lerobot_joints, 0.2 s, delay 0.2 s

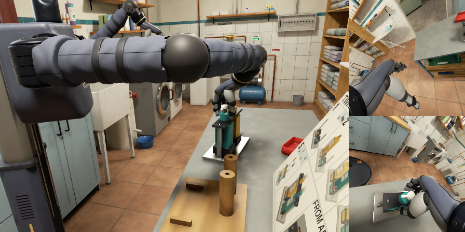R joints 91 32 -97 73 127 -70 -72, 566 -97 151, 0 0 -100, -25 97 0, 47, tips 15 16 124, 22 78 125, 4 78 125, -13 79 121, -28 80 109. L joints 1 84 37 115 86 -93 21, 418 445 346, 0 0 -100, -100 0 0, 96, tips 15 12 123, 21 -106 124, 4 -106 125, -13 -107 122, -28 -104 102. Torso joints 733. Base. Camera 250 -839 425, 18 93 -32, 98 -21 -5
{"right_j1.pos": 91.0, "right_j2.pos": 31.7, "right_j3.pos": -96.6, "right_j4.pos": 73.1, "right_j5.pos": 127.5, "right_j6.pos": -69.8, "right_j7.pos": -71.6, "right_grip.pos": 48, "right_thumb_x.pos": 14.9, "right_thumb_y.pos": 16.1, "right_thumb_z.pos": 123.9, "right_index_x.pos": 21.5, "right_index_y.pos": 77.7, "right_index_z.pos": 125.5, "right_middle_x.pos": 3.9, "right_middle_y.pos": 77.6, "right_middle_z.pos": 125.1, "right_ring_x.pos": -12.9, "right_ring_y.pos": 78.6, "right_ring_z.pos": 121.5, "right_little_x.pos": -27.7, "right_little_y.pos": 80.0, "right_little_z.pos": 109.1, "left_j1.pos": 1.2, "left_j2.pos": 83.9, "left_j3.pos": 37.2, "left_j4.pos": 114.9, "left_j5.pos": 86.0, "left_j6.pos": -93.2, "left_j7.pos": 21.1, "left_grip.pos": 100, "left_thumb_x.pos": 15.0, "left_thumb_y.pos": 12.0, "left_thumb_z.pos": 123.1, "left_index_x.pos": 21.1, "left_index_y.pos": -105.7, "left_index_z.pos": 124.2, "left_middle_x.pos": 4.0, "left_middle_y.pos": -106.2, "left_middle_z.pos": 125.3, "left_ring_x.pos": -12.6, "left_ring_y.pos": -106.9, "left_ring_z.pos": 121.5, "left_little_x.pos": -28.2, "left_little_y.pos": -104.4, "left_little_z.pos": 102.2, "t1.pos": 732.8, "forward.pos": 0.0, "left.pos": 0.0, "turn_left.pos": 0.0}

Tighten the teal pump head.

{"right_j1.pos": 89.8, "right_j2.pos": 14.2, "right_j3.pos": -95.9, "right_j4.pos": 47.6, "right_j5.pos": 127.0, "right_j6.pos": -102.2, "right_j7.pos": -114.9, "right_grip.pos": 49, "right_thumb_x.pos": 14.9, "right_thumb_y.pos": 16.0, "right_thumb_z.pos": 123.9, "right_index_x.pos": 21.8, "right_index_y.pos": 77.5, "right_index_z.pos": 125.4, "right_middle_x.pos": 3.9, "right_middle_y.pos": 77.3, "right_middle_z.pos": 125.1, "right_ring_x.pos": -12.9, "right_ring_y.pos": 78.7, "right_ring_z.pos": 121.5, "right_little_x.pos": -27.7, "right_little_y.pos": 80.1, "right_little_z.pos": 109.0, "left_j1.pos": 1.2, "left_j2.pos": 83.9, "left_j3.pos": 37.2, "left_j4.pos": 115.0, "left_j5.pos": 86.1, "left_j6.pos": -93.2, "left_j7.pos": 21.2, "left_grip.pos": 100, "left_thumb_x.pos": 15.0, "left_thumb_y.pos": 12.0, "left_thumb_z.pos": 123.1, "left_index_x.pos": 21.1, "left_index_y.pos": -105.6, "left_index_z.pos": 124.2, "left_middle_x.pos": 4.0, "left_middle_y.pos": -106.2, "left_middle_z.pos": 125.3, "left_ring_x.pos": -12.6, "left_ring_y.pos": -106.9, "left_ring_z.pos": 121.5, "left_little_x.pos": -28.2, "left_little_y.pos": -104.4, "left_little_z.pos": 102.2, "t1.pos": 732.9, "forward.pos": 0.0, "left.pos": 0.0, "turn_left.pos": 0.0}
